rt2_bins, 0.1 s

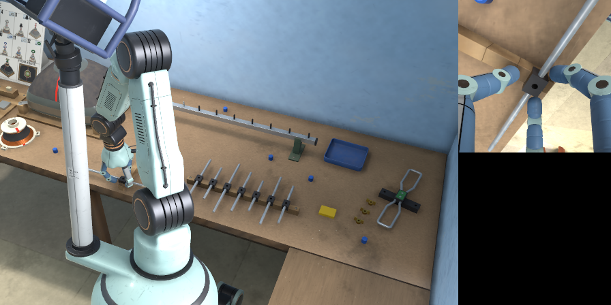R 174 271 756, 6 0 -100, -100 -1 -6, 38, tips 0 -27 147, 23 13 147, -23 14 147. Base. Camera -751 -471 1915, 68 28 -68, 38 -92 0

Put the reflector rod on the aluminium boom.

0 128 128 127 128 127 130 186 128 128 128 128 128 128 128 128 128 128 128 128
